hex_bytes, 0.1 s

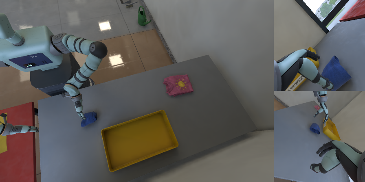R -627 865 85, 1 100 0, 100 -1 -3, 34, tips 12 16 104, 18 62 105, 4 63 105. L -335 876 201, 6 98 -16, -34 17 92, 79, tips 12 7 104, 18 -85 106, 3 -86 106. Base. Camera 998, 4 92 39, 100 -4 0

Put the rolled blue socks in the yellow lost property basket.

7FB7FF803800800800946800800800800800800800800800800800800800800800000800800800800800800800800800800800800
